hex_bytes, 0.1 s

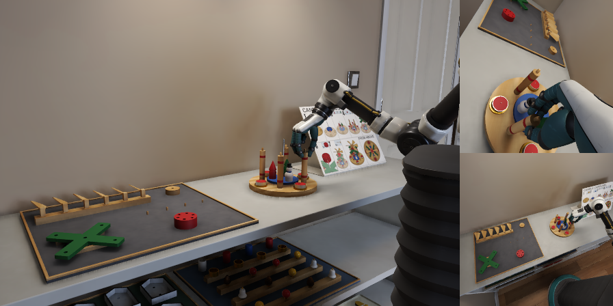R 259 256 1254, 0 100 -3, -98 0 -21, 14, tips 16 32 125, 24 62 126, 7 61 126, -10 40 66, -21 39 60. Base. Camera 1205, 0 20 98, 100 0 0

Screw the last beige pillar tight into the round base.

80E8017F3800809A79FFF8038188018008008008007F37FD8008017E880D8007F5800800800
